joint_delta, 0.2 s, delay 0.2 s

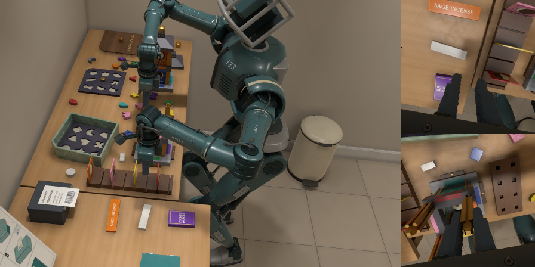R joints 110 8 -99 92 -70 84 91, 407 39 219, -1 0 -100, -18 -98 0, 15. L joints 110 70 -105 107 98 -92 26, 423 348 197, 0 -1 -100, -18 -98 1, 21. Torso joints 337. Base. Camera 509 1291 1223, -19 -72 -67, -98 15 12

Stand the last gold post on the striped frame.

R484501486510483481506485 B500500500
